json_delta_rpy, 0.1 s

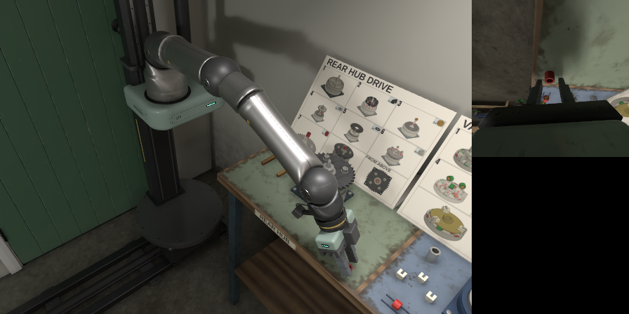R 867 -10 831, 48 14 -87, -30 96 -1, 32. Base. Camera 1063 -514 1559, -59 48 -65, 62 78 1

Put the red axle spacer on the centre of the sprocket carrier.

{"arm": {"position": {"x": -0.1, "y": 0.2, "z": -0.8}}}
